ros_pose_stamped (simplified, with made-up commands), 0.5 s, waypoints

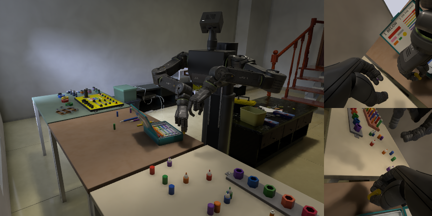R 555 162 80, 0 0 -100, 83 56 1, 4, tips 12 31 105, 21 48 106, 5 47 105, -8 34 51, -18 33 46. L 574 240 188, 0 0 -100, -90 44 0, 22, tips 13 -22 105, 20 -57 105, 5 -57 106, -8 -34 56, -18 -33 49. Base. Camera 1369 747 517, -71 -64 -31, -67 74 0
right_pose: {position: {x: 0.5549, y: 0.1624, z: 0.0798}, orientation: {x: 0.467, y: 0.884, z: 0.002, w: 0.001}}
right_gripper: {position: 0.0035}
right_thumb: {thumb_x: 0.0124, thumb_y: 0.0311, thumb_z: 0.1047}
right_index: {index_x: 0.0211, index_y: 0.0476, index_z: 0.1060}
right_middle: {middle_x: 0.0048, middle_y: 0.0468, middle_z: 0.1052}
right_ring: {ring_x: -0.0084, ring_y: 0.0335, ring_z: 0.0511}
right_little: {little_x: -0.0178, little_y: 0.0328, little_z: 0.0464}
left_pose: {position: {x: 0.5736, y: 0.2399, z: 0.1876}, orientation: {x: -0.527, y: 0.850, z: 0.002, w: 0.000}}
left_gripper: {position: 0.0222}
left_thumb: {thumb_x: 0.0125, thumb_y: -0.0222, thumb_z: 0.1045}
left_index: {index_x: 0.0200, index_y: -0.0570, index_z: 0.1050}
left_middle: {middle_x: 0.0053, middle_y: -0.0570, middle_z: 0.1056}
left_ring: {ring_x: -0.0081, ring_y: -0.0336, ring_z: 0.0557}
left_little: {little_x: -0.0182, little_y: -0.0327, little_z: 0.0495}
base: {forward: 0.0000, left: 0.0000, turn_left: 0.000}

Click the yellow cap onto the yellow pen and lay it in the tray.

right_pose: {position: {x: 0.4649, y: 0.0219, z: 0.1212}, orientation: {x: 0.525, y: 0.851, z: 0.000, w: 0.001}}
right_gripper: {position: 0.0000}
right_thumb: {thumb_x: 0.0136, thumb_y: 0.0402, thumb_z: 0.1018}
right_index: {index_x: 0.0193, index_y: 0.0412, index_z: 0.1040}
right_middle: {middle_x: 0.0051, middle_y: 0.0434, middle_z: 0.1037}
right_ring: {ring_x: -0.0083, ring_y: 0.0345, ring_z: 0.0486}
right_little: {little_x: -0.0179, little_y: 0.0342, little_z: 0.0443}
left_pose: {position: {x: 0.5683, y: 0.1482, z: 0.1176}, orientation: {x: -0.201, y: 0.980, z: 0.003, w: 0.001}}
left_gripper: {position: 0.0219}
left_thumb: {thumb_x: 0.0127, thumb_y: -0.0222, thumb_z: 0.1045}
left_index: {index_x: 0.0200, index_y: -0.0571, index_z: 0.1050}
left_middle: {middle_x: 0.0052, middle_y: -0.0571, middle_z: 0.1055}
left_ring: {ring_x: -0.0081, ring_y: -0.0338, ring_z: 0.0553}
left_little: {little_x: -0.0181, little_y: -0.0327, little_z: 0.0495}
